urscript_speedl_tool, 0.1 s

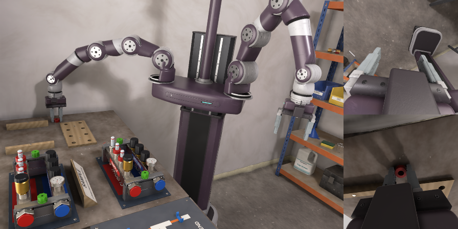R -554 585 1281, -1 100 -1, 87 1 50, 29. L 481 373 880, 0 100 0, -94 0 35, 94. Base. Camera 600, 4 36 93, 100 -10 0

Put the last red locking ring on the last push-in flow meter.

speedl(in_tool([-0.021, 0.000, -0.083, -0.02, -0.01, 0.00]), a=5) # right
rq_move(190) # right
speedl(in_tool([0.001, 0.004, -0.001, 0.00, 0.00, 0.00]), a=5) # left
rq_move(0) # left
set_base([0.000, 0.000, 0.00])
